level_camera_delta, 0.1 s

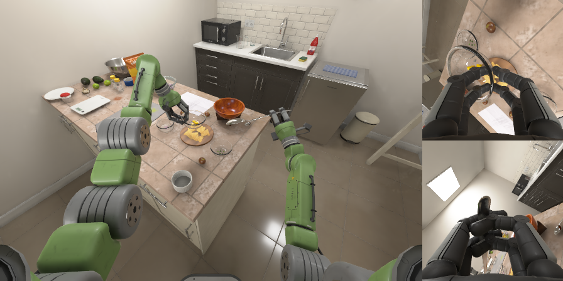R 272 379 571, -17 -30 94, 40 85 34, 0, tips 19 15 126, 18 -16 95, -18 -21 97, -18 8 126. L -132 453 595, 38 93 1, -93 38 -4, 0, tips 18 5 145, 18 -11 145, -18 -10 145, -18 4 146. Base. Head 0 45. Camera 647, 0 71 71, 100 0 0

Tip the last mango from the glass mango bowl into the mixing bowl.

R500500500500500500500t500514485i500493499m500496500r500510492 L500499500500500500500t499489495i501520490m501524486r501479488 B510476514
